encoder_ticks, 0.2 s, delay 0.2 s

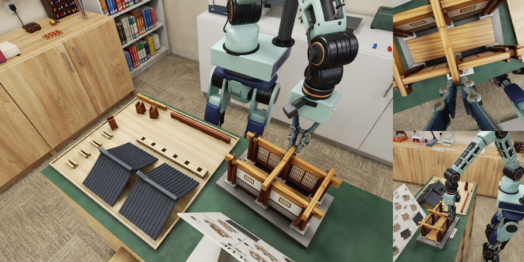R joints -43 31 5 101 -4 48 56, 374 360 162, 1 0 -100, -11 -99 0, 11. Torso joints 433. Base. Camera 880 407 691, -54 -43 -72, -57 82 -6
1564,2399,2107,3196,2003,2597,2684,11,433,0,0,2048

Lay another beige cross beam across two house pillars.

1564,2410,2106,3198,2001,2584,2685,0,433,0,0,2048
